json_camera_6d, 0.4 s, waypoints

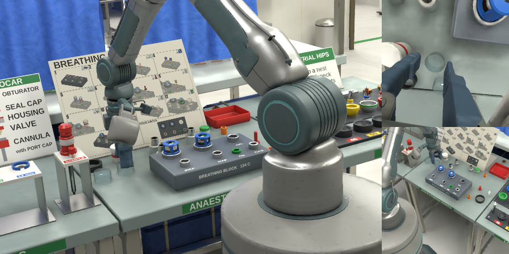R -167 92 1646, 6 94 34, 28 31 -91, 53. Base. Camera 673, -6 -94 -34
{"arm": {"position": [-0.167, 0.092, 1.646], "rotation": [0.957, -0.151, 0.246, 0.282, 0.308, -0.909], "gripper": 0.053}, "base": [0.000, 0.000, 0.000]}

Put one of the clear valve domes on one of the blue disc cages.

{"arm": {"position": [-0.166, 0.110, 1.655], "rotation": [0.957, -0.151, 0.246, 0.282, 0.309, -0.908], "gripper": 0.053}, "base": [0.001, 0.000, 0.000]}
